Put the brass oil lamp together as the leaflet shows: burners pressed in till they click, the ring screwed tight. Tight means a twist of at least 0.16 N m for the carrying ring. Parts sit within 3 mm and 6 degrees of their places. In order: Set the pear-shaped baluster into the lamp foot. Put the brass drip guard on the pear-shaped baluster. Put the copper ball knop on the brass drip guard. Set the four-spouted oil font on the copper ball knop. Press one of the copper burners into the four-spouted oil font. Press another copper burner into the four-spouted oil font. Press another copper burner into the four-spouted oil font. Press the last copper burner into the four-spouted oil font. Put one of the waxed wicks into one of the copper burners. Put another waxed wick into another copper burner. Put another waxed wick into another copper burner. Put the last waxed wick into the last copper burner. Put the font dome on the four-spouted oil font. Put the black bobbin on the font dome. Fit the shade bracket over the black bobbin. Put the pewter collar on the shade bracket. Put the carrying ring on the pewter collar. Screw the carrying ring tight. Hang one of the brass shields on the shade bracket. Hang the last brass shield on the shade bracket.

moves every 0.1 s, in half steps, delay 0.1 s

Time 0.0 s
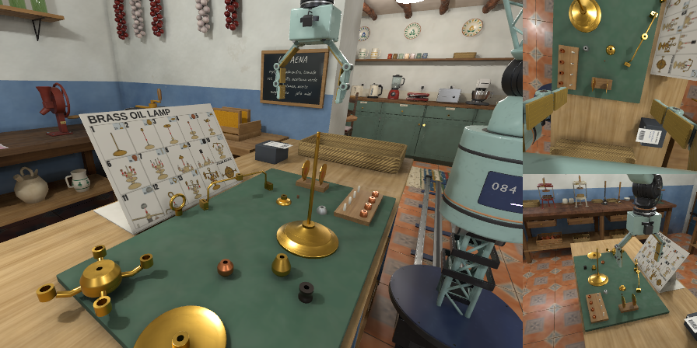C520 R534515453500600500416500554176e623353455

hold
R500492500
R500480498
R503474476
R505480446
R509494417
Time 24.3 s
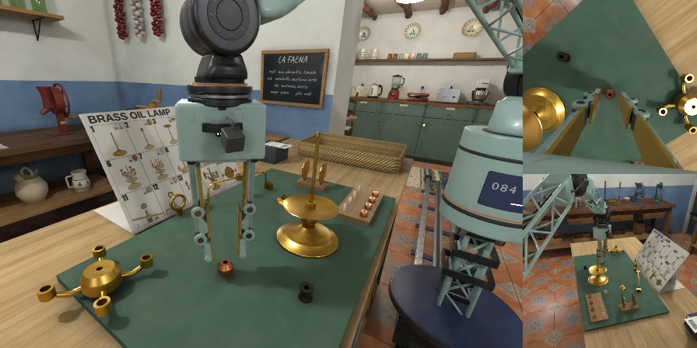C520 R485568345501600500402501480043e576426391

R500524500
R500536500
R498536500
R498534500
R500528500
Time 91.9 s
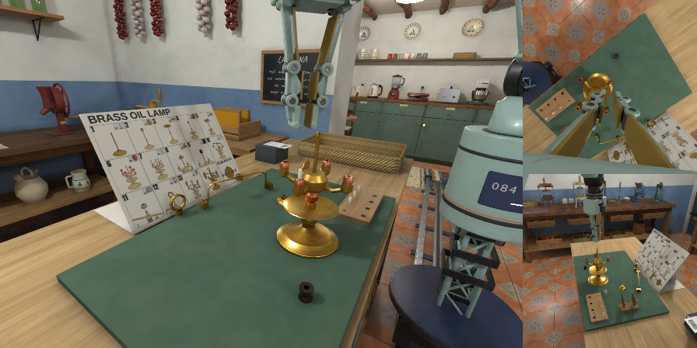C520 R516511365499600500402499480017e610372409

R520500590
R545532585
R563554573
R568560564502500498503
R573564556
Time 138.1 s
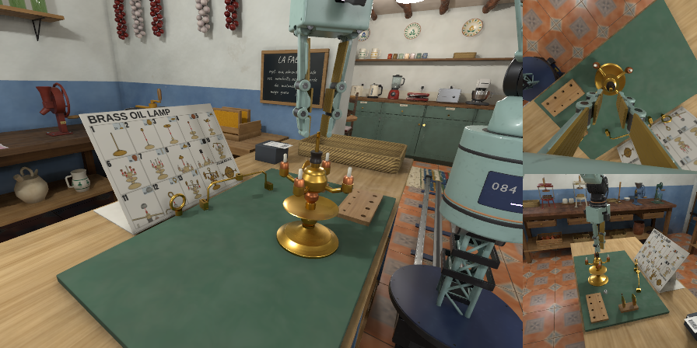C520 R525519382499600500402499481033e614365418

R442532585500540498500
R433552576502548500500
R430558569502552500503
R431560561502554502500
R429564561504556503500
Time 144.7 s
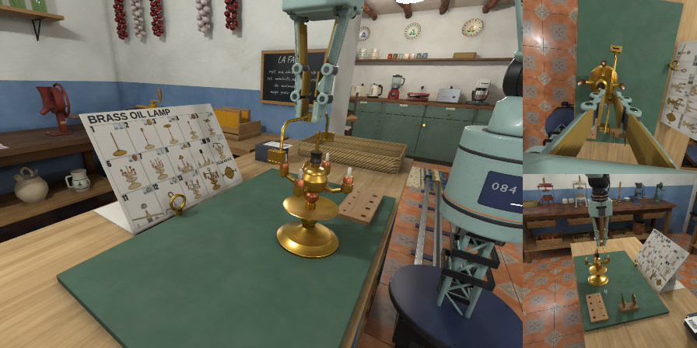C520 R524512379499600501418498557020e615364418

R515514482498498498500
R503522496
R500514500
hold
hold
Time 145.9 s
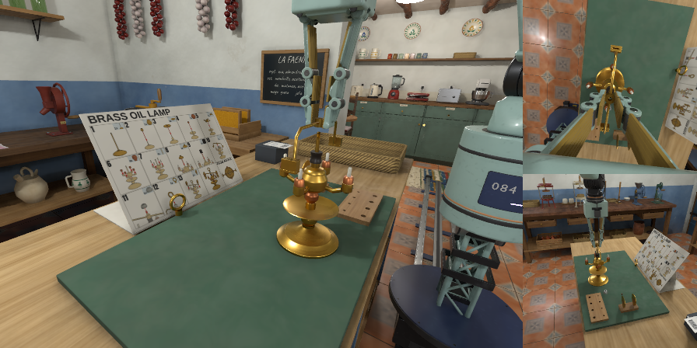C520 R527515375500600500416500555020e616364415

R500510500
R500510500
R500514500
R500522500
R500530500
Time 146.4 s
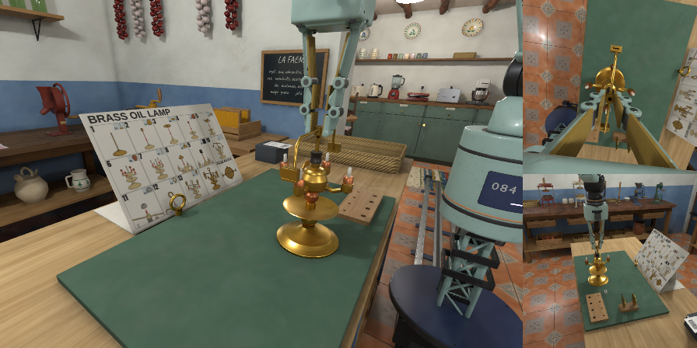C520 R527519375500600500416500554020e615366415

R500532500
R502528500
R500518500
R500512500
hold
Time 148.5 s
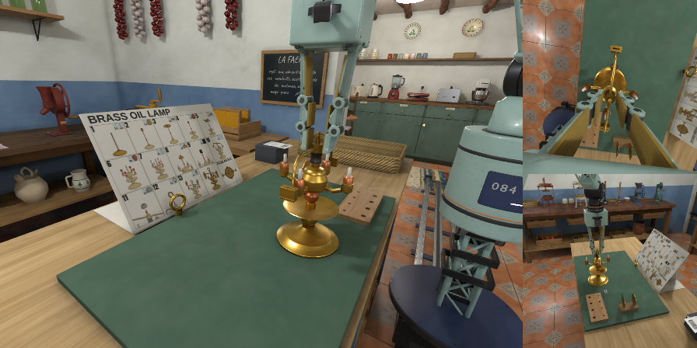C520 R527526375500600500416500554031e612369413

R502432512498490500503
R505438535494472501500
R507456555489454505504
R505486567487446504500
R507508566488448502500
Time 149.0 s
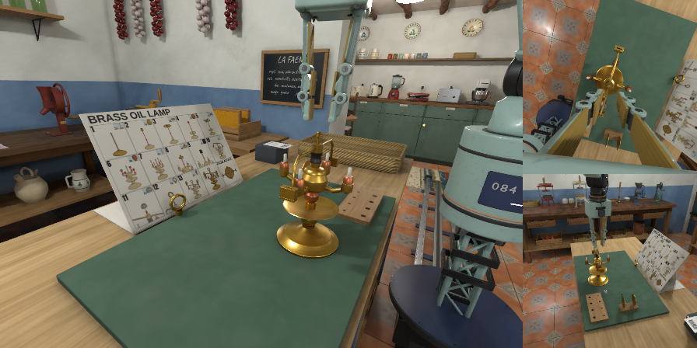C520 R528512382498600496407500536035e620360421

R505522563488448500500
R507524564488446498504
R507526564488448498500
R507528564488448496500
R509530564488446496500
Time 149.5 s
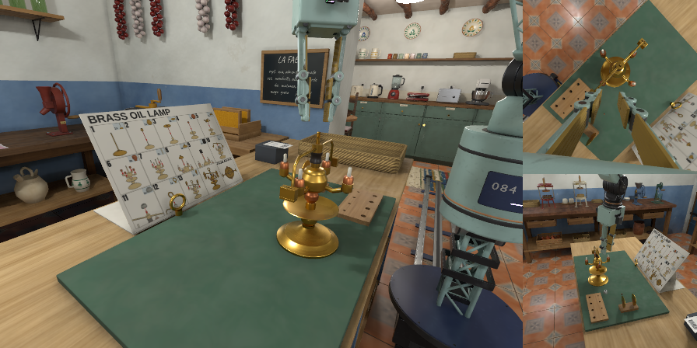C520 R530516398502599484401500488039e618359435

R509538564487444494500
R512550558487442492504
R513564552487442490500
R515576536489448490500
R516592516491456491500
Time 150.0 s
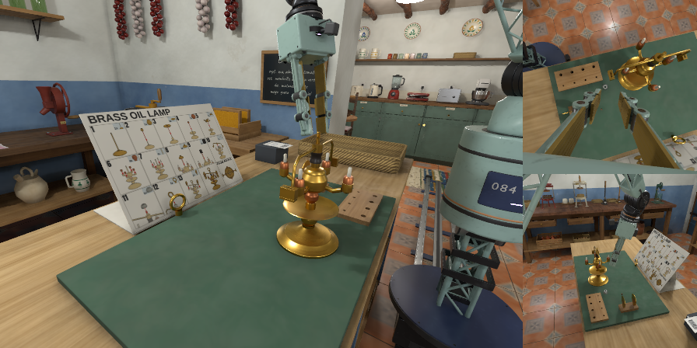C520 R533528414517596476420500440043e605367445

R517600496493466491500
R517602482495476493500
R518598472497484494500
R521594465499488496500
R523582465498492500500
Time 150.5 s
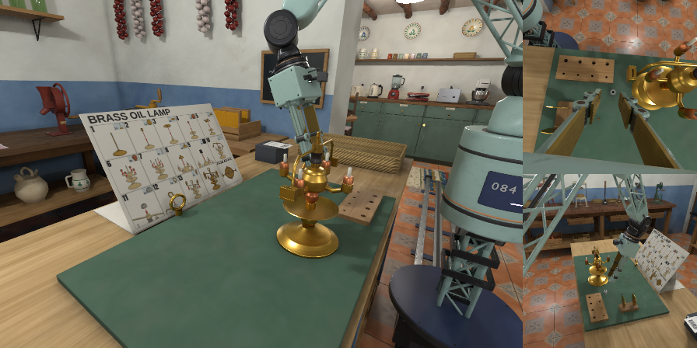C520 R537553413533592477441500419043e586386443

R524560469
R519538476
R512524487
R503512496
R500504500
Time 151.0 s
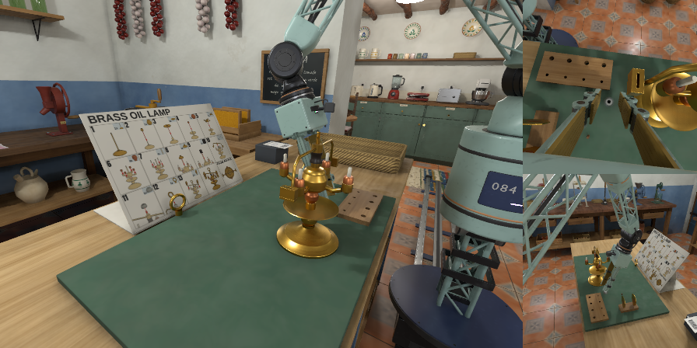C520 R542568406534591477444500417043e580395436

hold
R500500500
hold
R500504500
R500512500
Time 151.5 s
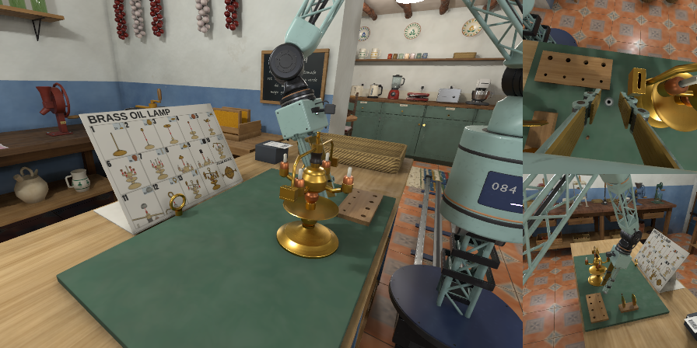C520 R542569406533591477444500417043e580395437

R500520500
R500528498
R500530498
R500528500
R500518502500500500500
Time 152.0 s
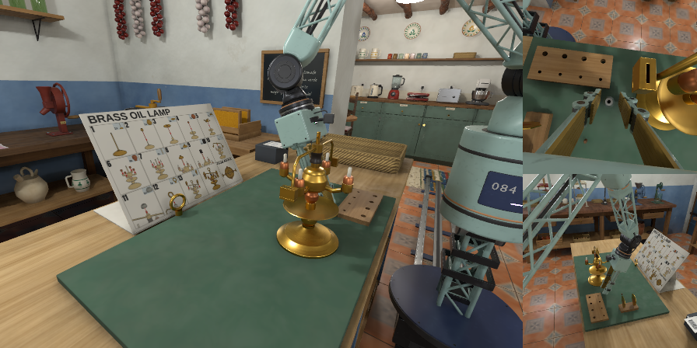C520 R542575406534591477444500417043e578399436

hold
hold
R500500500500500500476
hold
hold
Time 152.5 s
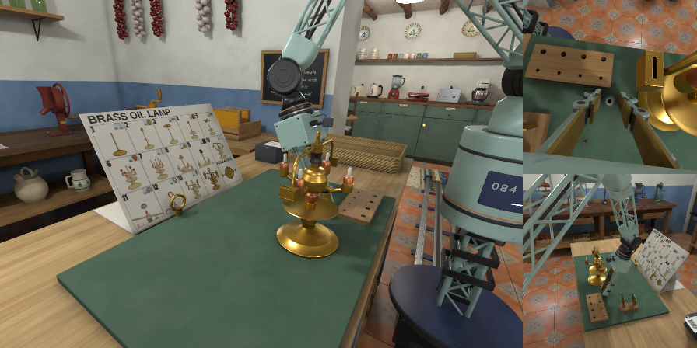C520 R542577406534591477444500417037e576400436

hold
hold
hold
R498486502500500500492
R497470504
R492442511
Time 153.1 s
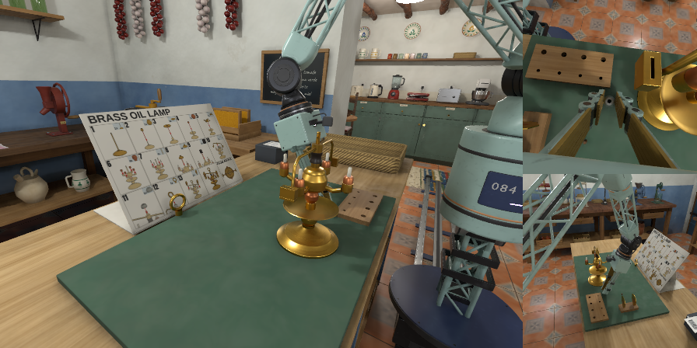C520 R542575406534591477444500417026e577400436

R487422520
R482406532
R477402537500500498500
R475398533
R478396525
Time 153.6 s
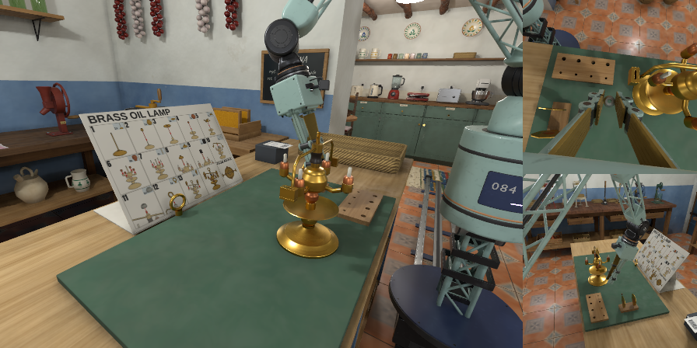C520 R537553413533592477443499418026e585387442

R486394516
R489392509
R490390499500502498500
R490392486501506496500
R489402464501516496500
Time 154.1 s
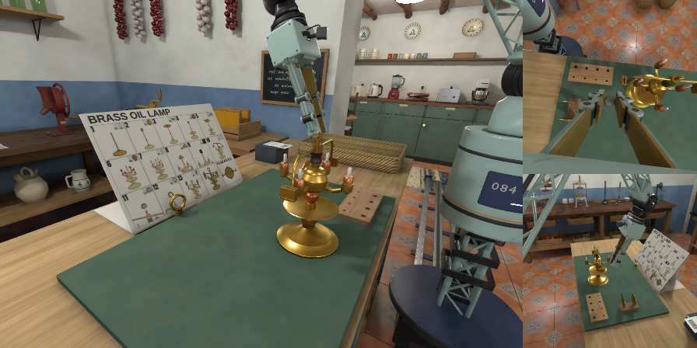C520 R534524416532592477442499418026e597374446

R486416440498530498500
R484442413498542498500
R484464399498552500500
R483488389496556499500
R485496389496558501500
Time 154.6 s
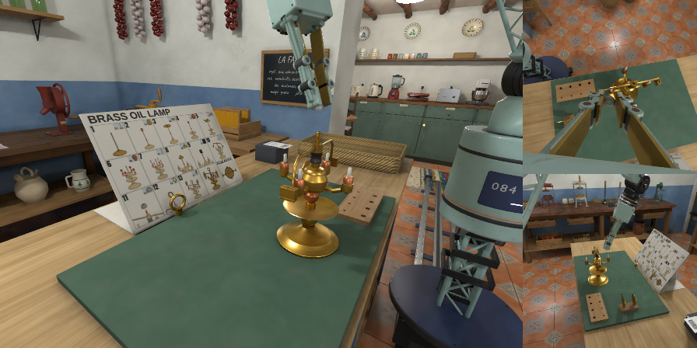C520 R530508397524592469418502442026e607366441

R484504393495556503500
R487512405495550503500
R492522440496534501500
R497530475
R499526496498504502500
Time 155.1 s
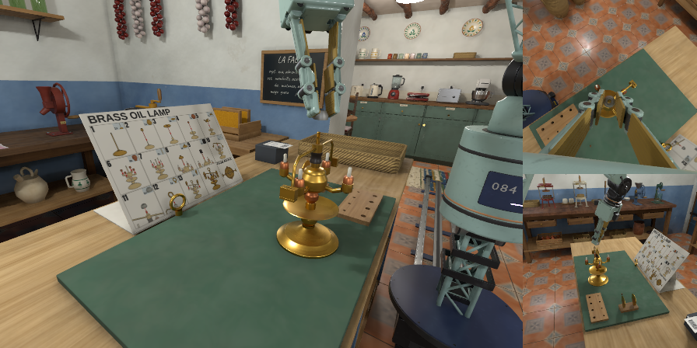C520 R527510375510592461402501478026e612363432

R500518500
hold
hold
hold
R500506498
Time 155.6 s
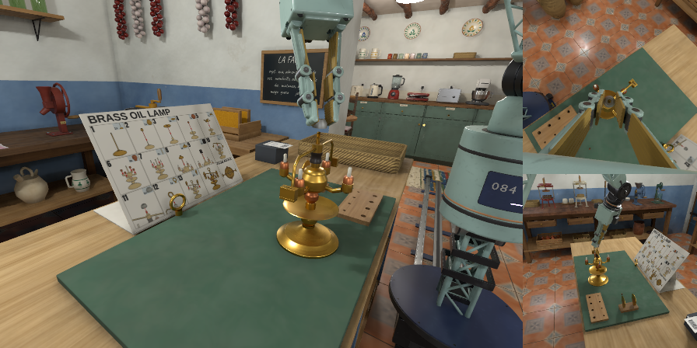C520 R527513375509591460402500479026e611364432

R500512500
R500514500
R500512500
R500512500
R500514500
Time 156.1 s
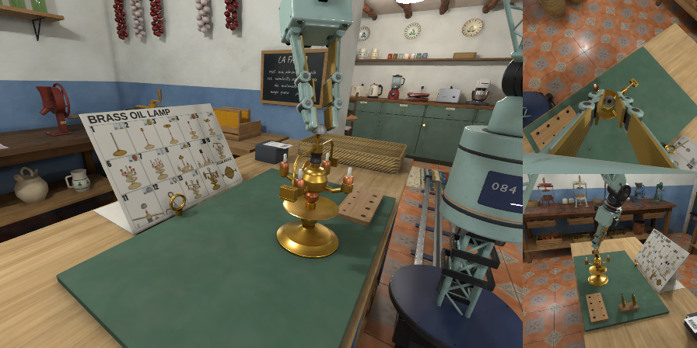C520 R527516375509591460402500479026e609366431

R500516500
R498520500
R498518500
R500514500
hold
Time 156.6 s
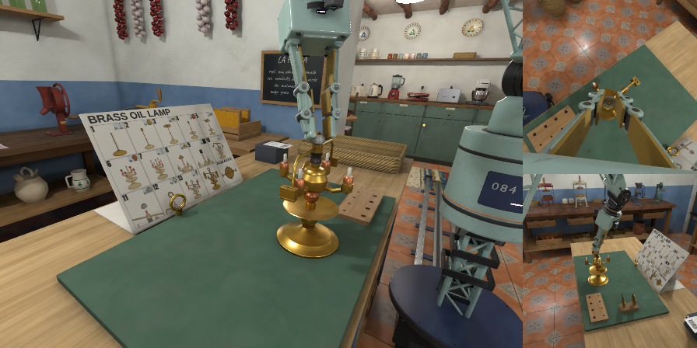C520 R527521375509591460402500479026e607367431

R500502500
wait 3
R500500500500500500514
R500500500500500500511
hold
hold
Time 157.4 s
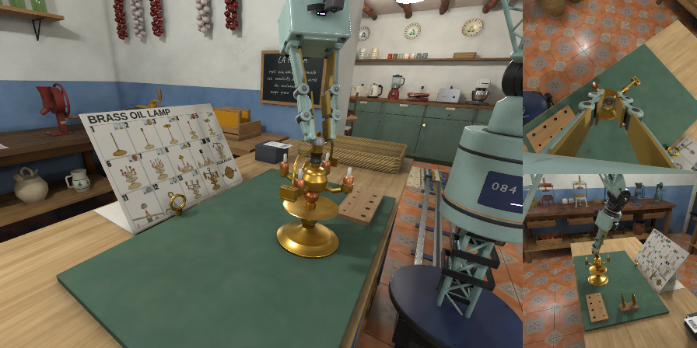C520 R527521375509591461402500479026e607368431

hold
hold
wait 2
R500488500
R498474502
R481458505502506500500
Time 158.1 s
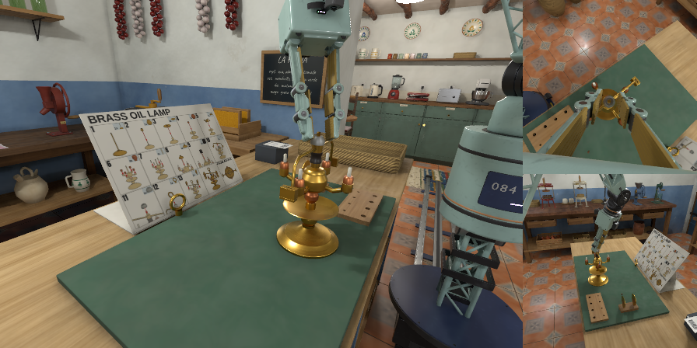C520 R527520375509591460402500479037e607367431

R458454510506512501497
R431480519510520501500
R414514525512526502496
R403538527514530502500
R401542527516530502500
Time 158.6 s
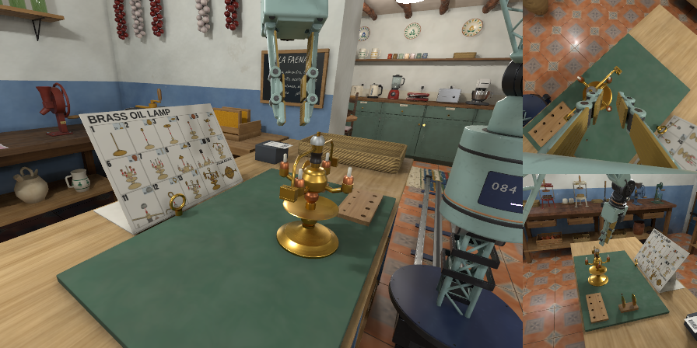C520 R511516379503594467400502495033e605369431

R403542527516530502500
R403544527516532504496
R406544525516532504500
R406542525516530502500
R402546525516530500500
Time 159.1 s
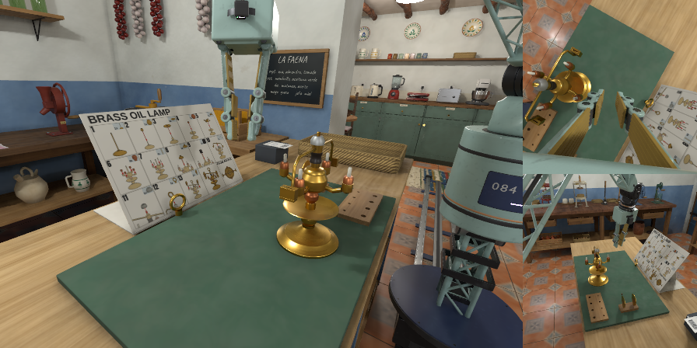C520 R486526386498598480403502522029e590384428

R403544527516530500497
R404542525514530502500
R406544525514530500500
R412548522512528500500
R421548519512524500500
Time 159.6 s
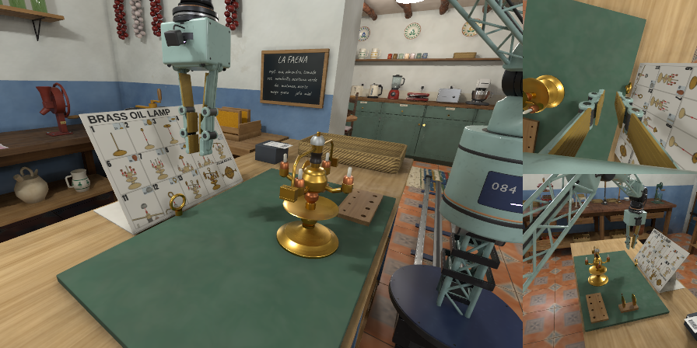C520 R461537393499600493412503548026e572410425

R431558519510520499500
R442576514508516501500
R462584509506512501500
R483574504
R496552499
